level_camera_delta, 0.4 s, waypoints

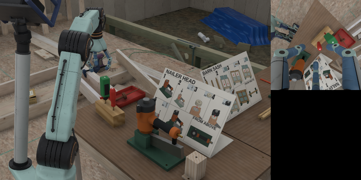R -184 647 1433, 0 100 1, 67 -1 75, 66, tips 0 -41 146, 36 20 146, -35 20 146. Base. Camera 971, 0 48 88, 100 1 0

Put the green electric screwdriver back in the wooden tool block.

R499497494499500500499t500500500i500500500m500499500 B500500500
